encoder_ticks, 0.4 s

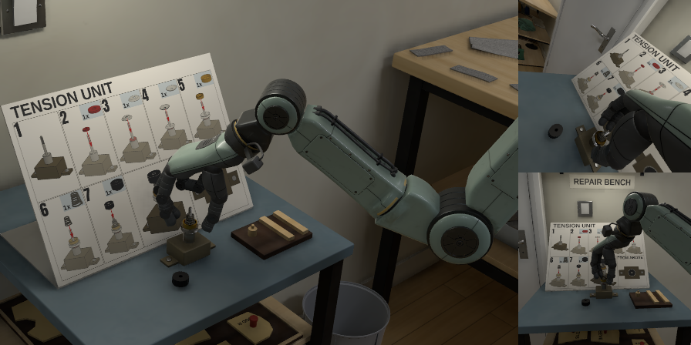R joints -71 19 105 -3 -85 3, 271 577 76, 2 4 -100, 40 92 4, 42, tips 20 25 149, 31 86 150, 8 86 150, -13 49 80. Torso joints 648. Base. Camera -924 693 850, 86 -16 -49, -14 -99 8
1242,2267,3241,2016,1084,2088,42,20,25,149,31,86,150,8,86,150,-13,49,80,648,0,0,2048

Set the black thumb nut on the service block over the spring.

1235,2310,3285,2024,993,2070,42,20,25,149,31,86,150,8,87,150,-13,49,79,648,0,0,2048
